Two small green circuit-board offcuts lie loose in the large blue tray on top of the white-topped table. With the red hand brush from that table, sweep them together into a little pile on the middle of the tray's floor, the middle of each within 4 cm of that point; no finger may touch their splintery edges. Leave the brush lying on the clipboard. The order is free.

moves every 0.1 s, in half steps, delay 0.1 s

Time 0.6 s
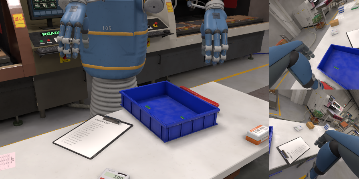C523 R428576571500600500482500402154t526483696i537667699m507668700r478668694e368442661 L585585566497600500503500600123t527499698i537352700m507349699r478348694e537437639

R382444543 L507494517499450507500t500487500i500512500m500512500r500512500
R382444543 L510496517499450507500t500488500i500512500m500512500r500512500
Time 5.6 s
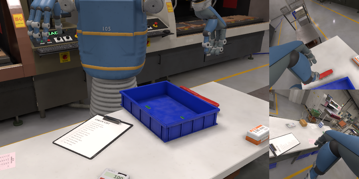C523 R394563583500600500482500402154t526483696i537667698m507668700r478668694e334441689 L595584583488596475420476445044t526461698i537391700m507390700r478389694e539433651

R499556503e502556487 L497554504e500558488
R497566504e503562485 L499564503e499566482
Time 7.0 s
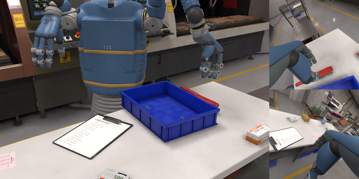C523 R394596583500600500482500402154t526483696i537667698m507668700r478668694e335473688 L595617583488596475420476445044t526461698i537391700m507390700r478389694e539465650

R498554501e500560491 L497552504e501562493
R498554501e500560491 L497552504e501562493
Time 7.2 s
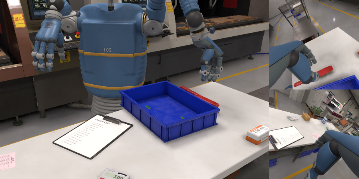C523 R394600583500600500482500402154t526483696i537667698m507668700r478668694e335477688 L595622583488596475420476445044t526461698i537391700m507390700r478389694e539469650

R499552503e501560493 L498552501e501562493
R499554503e501562493 L498554501e502562492
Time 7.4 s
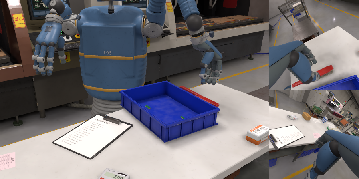C523 R394605583500600500482500402154t526483696i537667698m507668700r478668694e335482688 L595626583488596475420476445044t526461698i537391700m507390700r478389694e539474650

R499554503e501562493 L498554501e501562493
R497552504e499562494 L499550503e500562496
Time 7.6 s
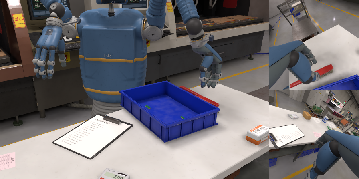C523 R394609583500600500482500402154t526483696i537667698m507668700r478668694e335486688 L595631583488596475420476445044t526461698i537391700m507390700r478389694e539479650

R497544504e499560498 L499540503e501558502
R497530504e499546498 L499528503e501544502
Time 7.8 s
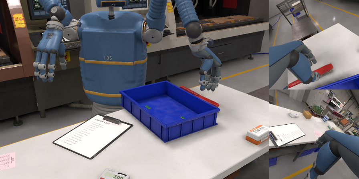C523 R394613583500600500482500402154t526483696i537667698m507668700r478668694e335491689 L595635583488596475420476445044t526461698i537391700m507390700r478389694e539483650

Le502528499
hold
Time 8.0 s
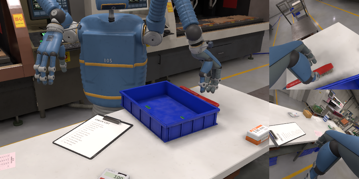C523 R394615584500600500482500402154t526483696i537667698m507668700r478668694e335494689 L595636583488596475420476445044t526461698i537391700m507390700r478389694e539486651

hold
hold
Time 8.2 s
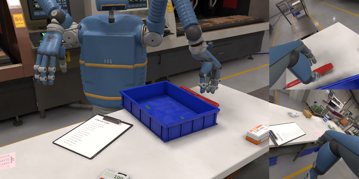C523 R394615584500600500482500402154t526483696i537667698m507668700r478668694e335494689 L595636583488596475420476445044t526461698i537391700m507390700r478389694e539486651

L495518498
R498500501 L490536494
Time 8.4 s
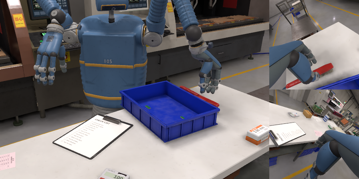C523 R394615584500600500482500402154t526483696i537667698m507668700r478668694e335494689 L595637583488596475420476445044t526461698i537391700m507390700r478389694e539486651

L486552492
L486556492e495530441
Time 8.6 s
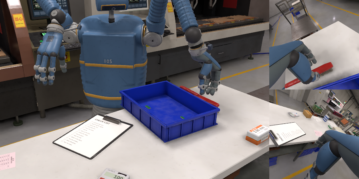C523 R394615583500600500482500402154t526483696i537667698m507668700r478668694e335494689 L594641582488596475420476445044t526461698i537391700m507390700r478389694e539488647

L487550493
L490540499
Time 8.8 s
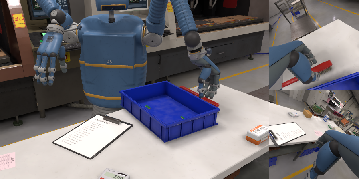C523 R394615583500600500482500402154t526483696i537667698m507668700r478668694e335494689 L593646581488596475420476445044t526461698i537391700m507390700r478389694e538490643

L493524499
hold
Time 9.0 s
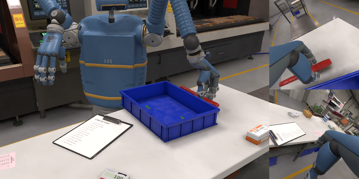C523 R394615583500600500482500402154t526483696i537667698m507668700r478668694e335494689 L592649581488596475420476445044t526461698i537391700m507390700r478389694e538491641

hold
hold
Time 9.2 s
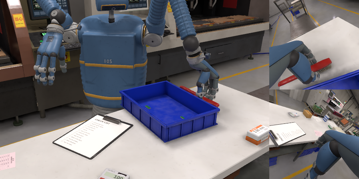C523 R394615583500600500482500402154t526483696i537667698m507668700r478668694e335494689 L592649581488596475420476445044t526461698i537391700m507390700r478389694e538492640

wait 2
Lt500495500i500505500m500506499r500505500
hold
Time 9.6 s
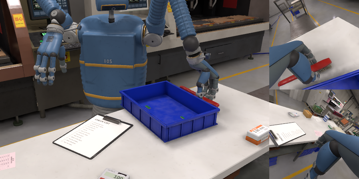C523 R394615583500600500482500402154t526483696i537667698m507668700r478668694e335494689 L592649581488596475420476445043t526460698i537392700m507391700r478390694e538492640

L499496503t500495500i500505500m500506500r500505500
Lt500501500i500505500m500499500r500505500
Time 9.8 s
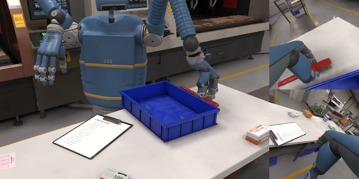C523 R394615583500600500482500402154t526483696i537667698m507668700r478668694e335494689 L592649581488596475420476445036t526457698i537395700m507395700r478394694e538492640

Lt501491498i500505499m500502499r500505500
Lt502481495i500510497m500505498
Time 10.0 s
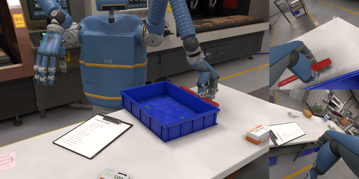C523 R394615583500600500482500402154t526483696i537667698m507668700r478668694e335494689 L592649581488596475420476445036t526458698i537397700m507395699r478397694e538492640

Lt503471492i500513495m500507497r500504499
Lt502474493i500514496r500505499
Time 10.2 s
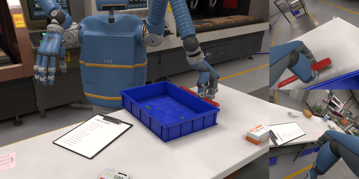C523 R394615583500600500482500402154t526483696i537667698m507668700r478668694e335494689 L592649581488596475420476445032t527454697i537396700m507396699r478397694e538492640

Lt501475493i500516495m500508497
Lm500508498
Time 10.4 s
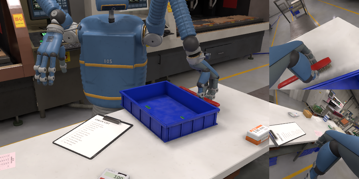C523 R394615583500600500482500402154t526483696i537667698m507668700r478668694e335494689 L592649581488596475420476445032t528453697i537396700m507396699r478398694e538492640

Lr500505498
hold
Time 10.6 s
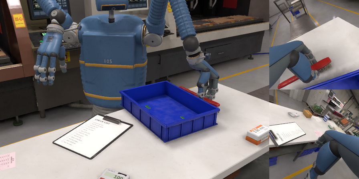C523 R394615583500600500482500402154t526483696i537667698m507668700r478668694e335494689 L592649581488596475420476445032t528453697i537396700m507396699r478398694e538492640

hold
L502468503
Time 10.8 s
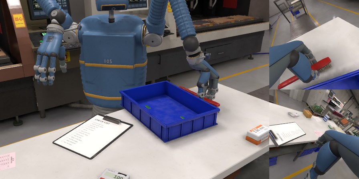C523 R394615583500600500482500402154t526483696i537667698m507668700r478668694e335494689 L592649581488596475420476445032t528454697i537396700m507396699r478399694e538492640

L504438507
L507398508e509462570
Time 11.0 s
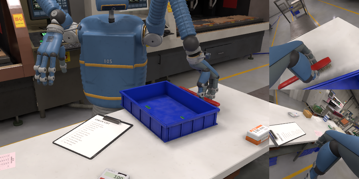C523 R394615583500600500482500402154t526483696i537667698m507668700r478668694e335494689 L592647581488596475420476445032t528454697i537396700m507396699r478399694e537490642

L506370506499502498500e507456586
L493360492502506492500t499476493r501504499e483462576
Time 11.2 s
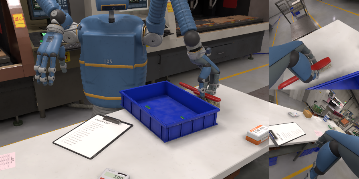C523 R394615583500600500482500402154t526483696i537667698m507668700r478668694e334494689 L593638581489596475420476445032t528454697i537396700m507396699r478399694e538486650

L473366472506514485500
L447396445510522476500
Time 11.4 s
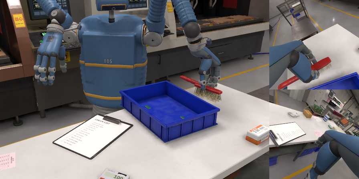C523 R394615584500600500482500402154t526483696i537667698m507668700r478668694e335494689 L592627580491597476418479447032t528454697i537396699m507396699r478398694e535483656

L424430426513530470500
L410466413514532467500e374534438
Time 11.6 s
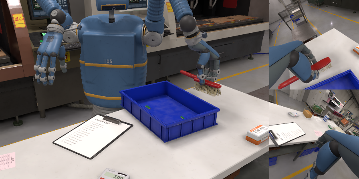C523 R394615583500600500482500402154t526483696i537667698m507668700r478668694e335494689 L588620575496598480413487452032t528454697i537396699m507396699r478398694e527483655

L404488407515534464500e371548428
L403500408513534465500e372556427
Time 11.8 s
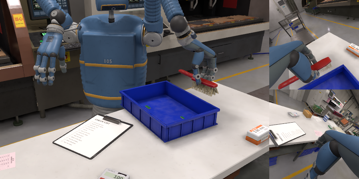C523 R394616583500600500482500402154t526483696i537667698m507668700r478668694e335494689 L581619568504599484408498460032t528454697i537396699m507396699r478398694e516486650

L403504408513536465500e375564432
L405504411511536466500e381566438
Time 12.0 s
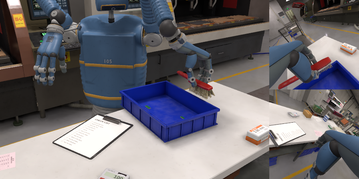C523 R394615583500600500482500402154t526483696i537667698m507668700r478668694e335494689 L574619561513598487405508468032t528454697i537396699m507396699r478398694e506491645

L408506416512534468500e408562446
L425506432509528475500e449548453
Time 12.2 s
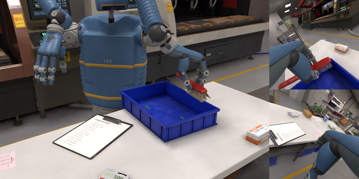C523 R394615583500600500482500402154t526483696i537667698m507668700r478668694e335494689 L567620554521597490404518478032t528454697i537396699m507396699r478398694e497496641

L445504451506520483500t498476493e487530464
L470500471e507516476
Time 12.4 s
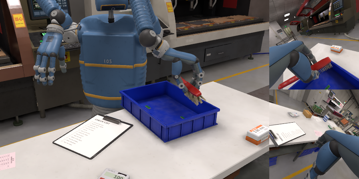C523 R394616583500600500482500402154t526483696i537667698m507668700r478668694e335494689 L562620549527596491405526485032t528454697i537396699m507396699r478399694e494499638

R502496503 L486498487499506498500e512506484
Le512502489
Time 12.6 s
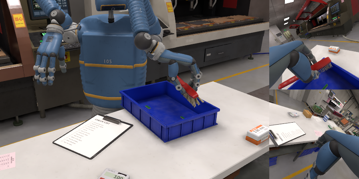C523 R394615583500600500482500402154t526483696i537667698m507668700r478668694e335494689 L561621548529595491405527486032t527454697i537396699m507396699r478398694e494499638

hold
hold
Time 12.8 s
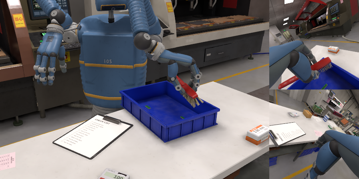C523 R394615584500600500482500402154t526483696i537667698m507668700r478668694e335494689 L560621547528595490405527487032t527454697i537396699m507396699r478398694e495499638

hold
hold
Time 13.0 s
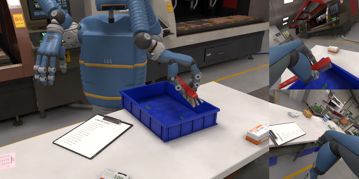C523 R394615583500600500482500402154t526483696i537667698m507668700r478668694e335494689 L560621547528596490404527487032t527454697i537396699m507396699r478398694e495499638

hold
L502494503
L504496503
hold
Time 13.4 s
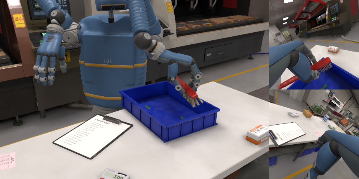C523 R394615583500600500482500402154t526483696i537667698m507668700r478668694e335494689 L561621547528596490404526487032t527454697i537396699m507396699r478398694e495499638

Lt497476493m501508497
hold
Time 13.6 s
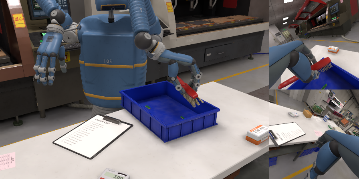C523 R394615583500600500482500402154t526483696i537667698m507668700r478668694e335494689 L561621547528596490404526487032t527454697i537396699m507396699r478398694e496499638

hold
L499520503502500499500
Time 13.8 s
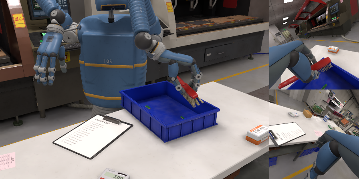C523 R394615583500600500482500402154t526483696i537667698m507668700r478668694e335494689 L561621547528596490404526487032t527454697i537396699m507396699r478398694e496499638

L499546503503498501500
L501582502505496502500e494550437
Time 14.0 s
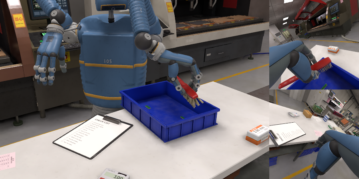C523 R394615584500600500482500402154t526483696i537667698m507668700r478668694e335494689 L561623547528596491404526487032t527454697i537396699m507396699r478398694e495500636

L501606502505496502500e497564424
L501616502505496502500e498572419
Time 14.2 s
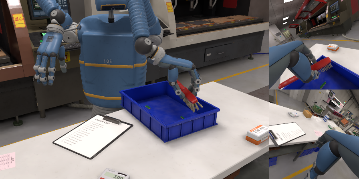C523 R394615583500600500482500402154t526483696i537667698m507668700r478668694e335494689 L561631547527596493404526486032t527454697i537396699m507396699r478398694e495504631

L502614503505496502500e497574424
L500590504e495562438
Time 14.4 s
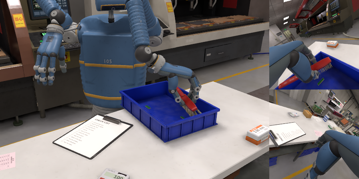C523 R394616583500600500482500402154t526483696i537667698m507668700r478668694e335494689 L561641547527596495405526485032t527454697i537396699m507396699r478398694e494509625

L497562504e496546456
L481532504500506500500e489524481
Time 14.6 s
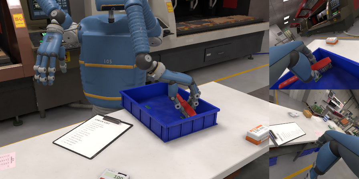C523 R394615583500600500482500402154t526483696i537667698m507668700r478668694e335494689 L561646547527596496405526485032t527454697i537396699m507396699r478398694e494511623

L463512504499514503500e483506503
L445500508500528504500e489482522
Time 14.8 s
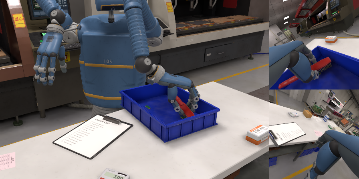C523 R394615583500600500482500402154t526483696i537667698m507668700r478668694e335494690 L559649547527596495404526487032t527454697i537396699m507396699r478398694e492513622

L436496513499538507500e497466536
L433494519499544507500e498458545
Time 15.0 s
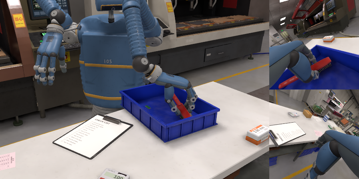C523 R394615583500600500482500402154t526483696i537667698m507668700r478668694e335494689 L554649548525596492403525496032t527454697i537396699m507396699r478398694e491511625

L432494526500548509500e504454548
L433496533501548511500e512452550
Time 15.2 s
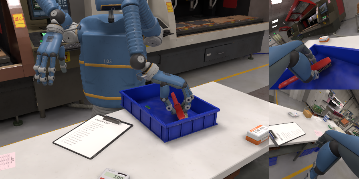C523 R394615584500600500482500402154t526483696i537667698m507668700r478668694e335494689 L549649549522597489403523509032t527454697i537396699m507396699r478398694e490507630

L435496539502548512500e511454553
L438496544502544512500e519454551
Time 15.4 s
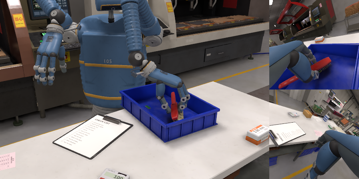C523 R394615583500600500482500402154t526483696i537667698m507668700r478668694e335494689 L543649552518597486405521522032t527454697i537396699m507396699r478398694e490503635

L440494549504542511500e527456549
L442494553505538513500e530458545
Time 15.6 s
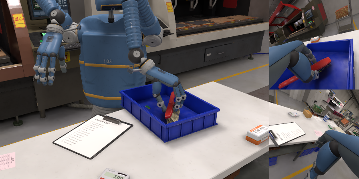C523 R394615583500600500482500402154t526483696i537667698m507668700r478668694e335494689 L538649555513598485408518534032t527454697i537396699m507396699r478398694e491499640

L446496555507536512500e540460539
L448496559507530512500e554460532
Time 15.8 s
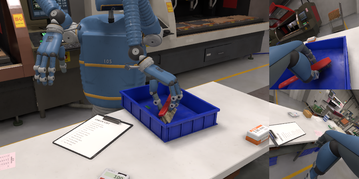C523 R394615583500600500482500402154t526483696i537667698m507668700r478668694e335494689 L535649558510598485410516541032t527454697i537396699m507396699r478398694e491498642

L452496559507526512500e555464529
L461496549506520510500e542472522
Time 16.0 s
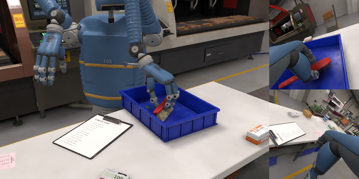C523 R394615583500600500482500402154t526483696i537667698m507668700r478668694e335494689 L529649564505599486414512550032t527454697i537396699m507396699r478398694e495493647

L472494536505514509500e532482516
L490486515t496476493r501506498
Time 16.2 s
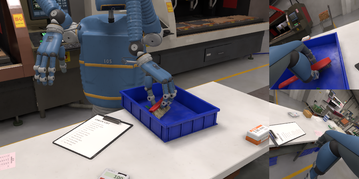C523 R394615584500600500482500402154t526483696i537667698m507668700r478668694e335494689 L526649567502599486417509555032t527454697i537396699m507396699r478398694e497491650

L503476498505504504500
L501470497509504511500
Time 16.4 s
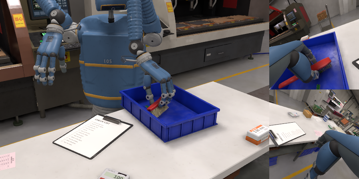C523 R394616583500600500482500402154t526483696i537667698m507668700r478668694e335494689 L526648567501599487418508556032t527454697i537396699m507396699r478398694e499490651

L489470509515506519500
L478478526520508528500
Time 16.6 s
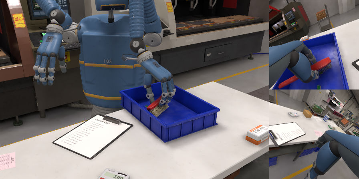C523 R394616583500600500482500402154t526483696i537667698m507668700r478668694e335494689 L525645567497600491418503557032t527454697i537396699m507396699r478398694e507487652

L470486537523510533500
L469494543525512536500e699496495
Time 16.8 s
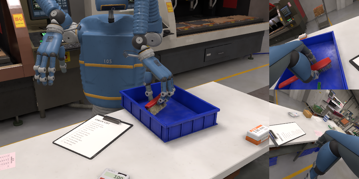C523 R394615583500600500482500402154t526483696i537667698m507668700r478668694e335494689 L523644570489599497419493559032t527454697i537396699m507396699r479398694e519485653

L468498545526512538500e709512489
L469500547527512540500e712530485
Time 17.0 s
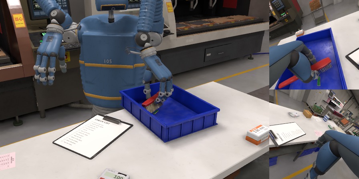C523 R394615584500600500482500402154t526483696i537667698m507668700r478668694e335494689 L520644574480598504422482560032t526454697i537396699m507396699r479398694e534484653

L469502547527512540500e706546484
L469502547526512538500e693558484
